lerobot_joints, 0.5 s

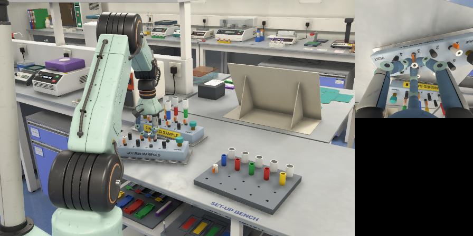R joints -29 34 83 -4 55 -40, 485 281 104, 0 1 -100, 31 95 1, 9, tips 0 -12 146, 12 6 146, -10 6 146. Torso joints 270. Base. Camera -403 -520 635, 74 56 -37, 59 -81 -4
{"j1.pos": -29.5, "j2.pos": 34.4, "j3.pos": 82.8, "j4.pos": -4.5, "j5.pos": 55.4, "j6.pos": -40.3, "grip.pos": 6, "thumb_x.pos": 0.0, "thumb_y.pos": -11.8, "thumb_z.pos": 145.7, "index_x.pos": 12.1, "index_y.pos": 6.3, "index_z.pos": 146.4, "middle_x.pos": -10.1, "middle_y.pos": 5.6, "middle_z.pos": 146.2, "t1.pos": 269.6, "forward.pos": 0.0, "left.pos": 0.0, "turn_left.pos": 0.0}

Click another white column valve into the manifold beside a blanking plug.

{"j1.pos": -29.4, "j2.pos": 35.6, "j3.pos": 83.3, "j4.pos": -4.6, "j5.pos": 53.7, "j6.pos": -40.2, "grip.pos": 0, "thumb_x.pos": 0.0, "thumb_y.pos": -2.1, "thumb_z.pos": 141.0, "index_x.pos": -1.9, "index_y.pos": -0.7, "index_z.pos": 138.4, "middle_x.pos": 2.9, "middle_y.pos": 0.6, "middle_z.pos": 139.2, "t1.pos": 269.6, "forward.pos": 0.0, "left.pos": 0.0, "turn_left.pos": 0.0}
